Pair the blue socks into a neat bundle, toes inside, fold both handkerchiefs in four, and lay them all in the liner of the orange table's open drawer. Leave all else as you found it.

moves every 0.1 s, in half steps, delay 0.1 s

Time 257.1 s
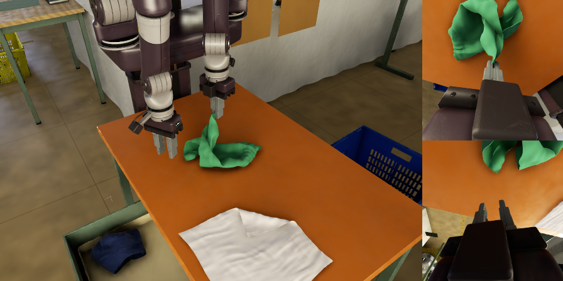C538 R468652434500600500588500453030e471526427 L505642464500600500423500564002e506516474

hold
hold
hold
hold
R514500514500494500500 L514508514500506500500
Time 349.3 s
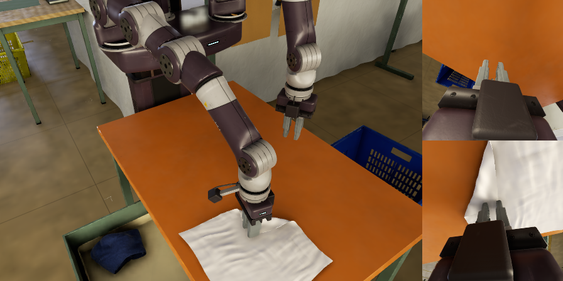C538 R523670379499600500533500406018e485577424 L557642438500600500411500546020e541526472

hold
R497502503500500500504
hold
R498502504500500500504
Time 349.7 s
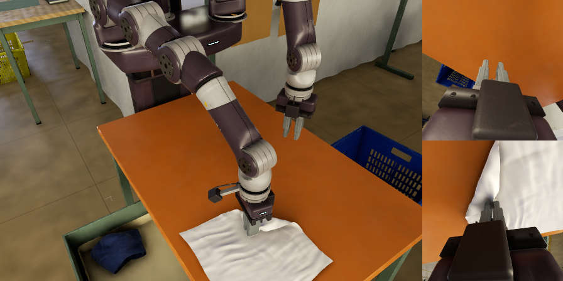C538 R523670379500600500533500406009e485577424 L557642438500600500411500546020e541526472

hold
R498502504500500500504
hold
R495502504500500500504
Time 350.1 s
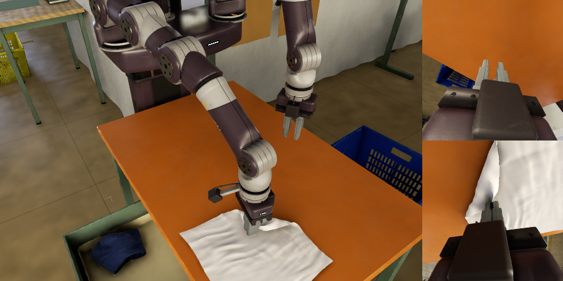C538 R523670379500600500533500406006e485577424 L557642438500600500411500546020e541526472

hold
R498502504500500500504
hold
R498500504500500500504
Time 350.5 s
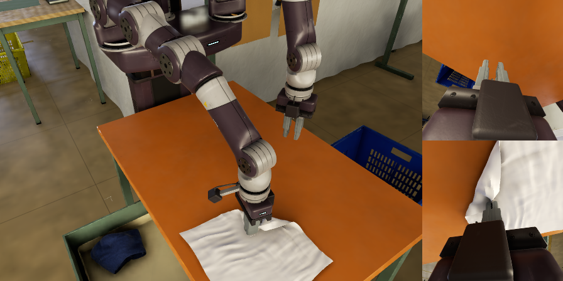C538 R523670379500600500533500406002e485577424 L557642438500600500411500546020e541526472

hold
hold
R484488521500504500500 L492504496500516500510
R469474544500508500500 L485510492500534500500
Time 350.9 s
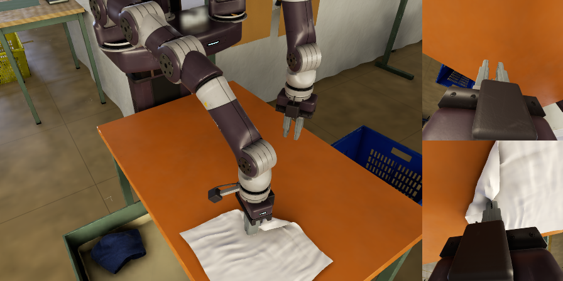C538 R523670379500600500533500406002e486572424 L557642437500600500412500547022e541527472

R458470562500514500500e504384499 L482514489500542500500e494510492
R450476571501518502500 L482512489499542498500
R449482572501520502500 L481512487499540498500
R449488572503522500500 L480514488500542500500
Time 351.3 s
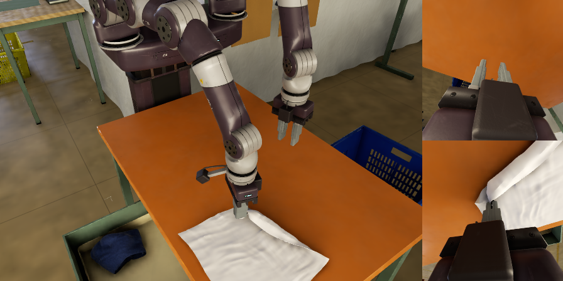C538 R516665390500600499524499403002e486554424 L554645435500600500427500568030e540529470

R450492571503522500500 L482514489498542501500
R449494572501522502500 L482514489498540501500
R449494572500520500500 L482512489500540500500
R449494572500518500500 L482512489500540500500
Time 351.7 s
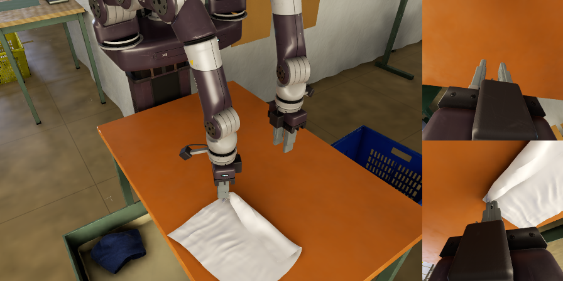C538 R505664405500600500508500400002e485543427 L550648432500600500451500587030e537532468

R449498572501516502500 L482514489499542498500
R449500572501514502500 L481514487497542500500
R451500573502514499500 L481514490498540501500
R453498571502514499500 L482512489500540500500
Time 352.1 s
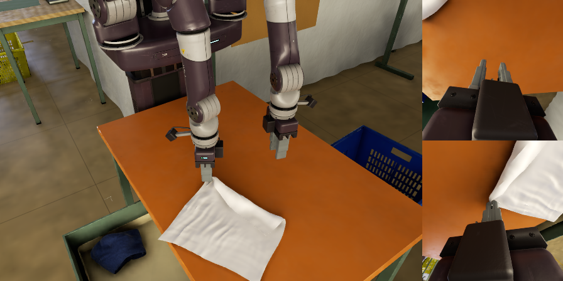C538 R494663420500600500496500400002e485537430 L546651429500600500480500598030e535536466

R456498563501512502500 L482512489500542500500
R462500551501510502500 L482512489500538500500
R479500528 L491506492498524501500
R492500512 L496502498
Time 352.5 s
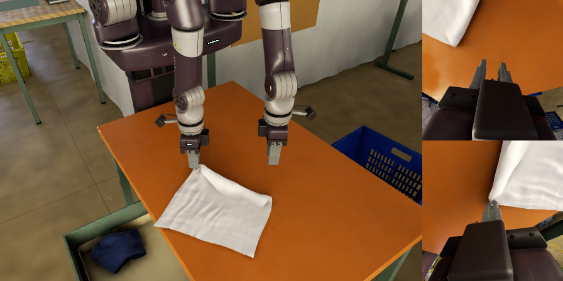C538 R485663433500600500487500401002e485536433 L543655426500600501511499599030e532540464

hold
hold
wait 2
R501498502
R501500502 L500496503
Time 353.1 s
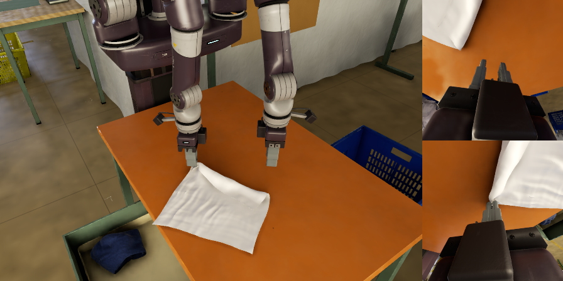C538 R484663434500600500487500401002e485536433 L542655426500600500513500599030e532540464

hold
L500498503
hold
hold
L485500479499518498500
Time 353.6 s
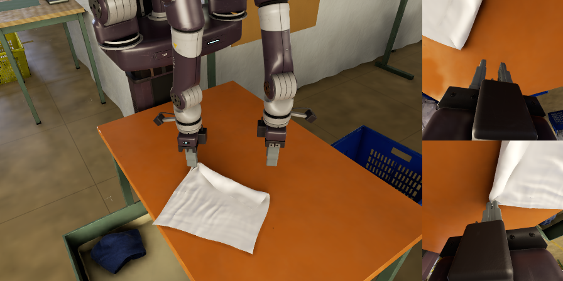C538 R485663434500600500487500401002e485536433 L542655426500600500513500599030e533539464

L470502455499536498500
L457504437500546500500
L452506431500552500500
L453506429500554500500
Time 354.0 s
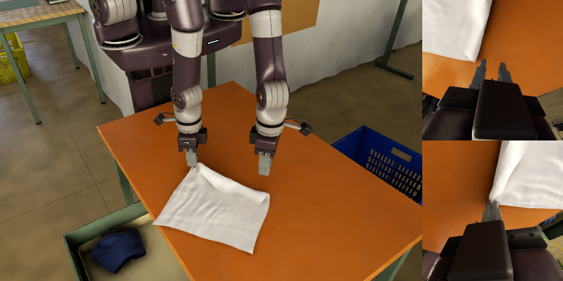C538 R485663434500600500487500401002e485536433 L536656416500600500538500592030e528544461

L456506432498552501500
L462504443498544501500
L470504455497534500500
L482502476497518500500
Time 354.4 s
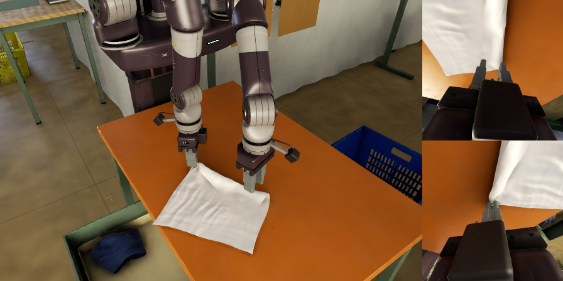C538 R485663434500600500487500401002e485536433 L527657402500600501567499574030e522556457

hold
hold
hold
L501498502
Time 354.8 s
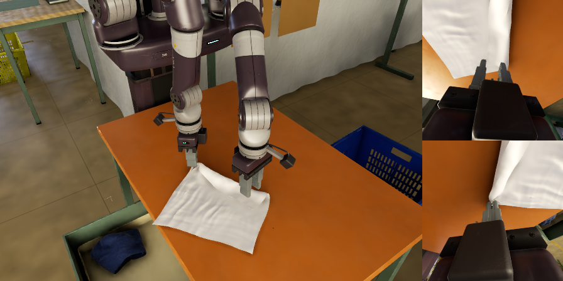C538 R485663434500600500487500401002e485536433 L526657400500600500571500570030e520560457

L501500502
L503516500
L504534499500498500500
L504540499
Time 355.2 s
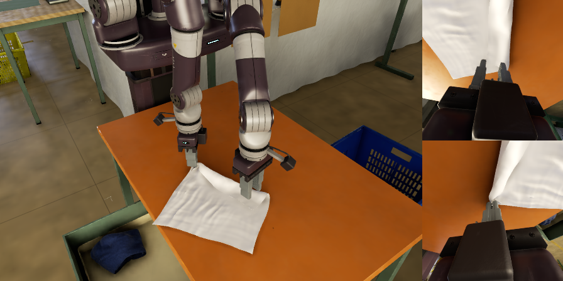C538 R485663434500600500487500401002e485536433 L526660400500600500571500570030e521562457

L503536497498498501500
L500530500
L500524503
L500518503
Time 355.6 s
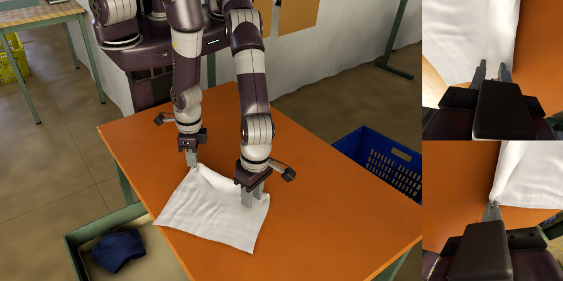C538 R485663434500600500487500401002e485536433 L527667399500600500570500571030e521572457

L501512502
L500508503
hold
hold
